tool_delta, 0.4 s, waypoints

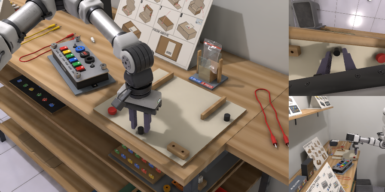R -38 701 797, -1 100 0, -91 -1 41, 29. Base. Camera 736, -2 60 80, 100 4 0

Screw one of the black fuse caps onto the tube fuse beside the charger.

R500500506500500501471 B500500500
